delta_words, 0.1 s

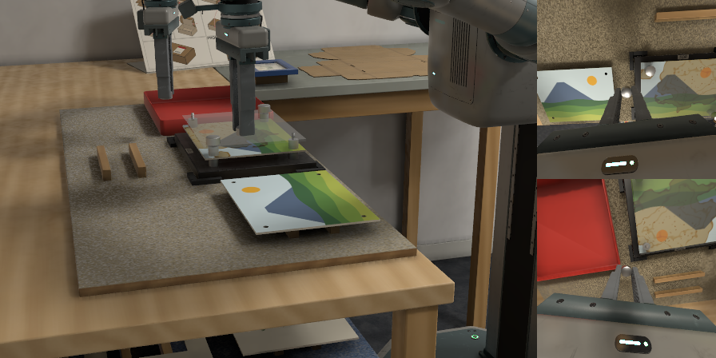R -208 339 1613, 0 100 0, -5 0 -100, 24. L -45 339 1324, 1 100 1, -35 0 94, 24. Base. Camera 452, 0 31 95, 100 1 0

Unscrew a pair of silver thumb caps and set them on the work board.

R left 23 away 20 cw 24 close 6 L left 33 down 1 near 34 cw 30 close 6 B500500500
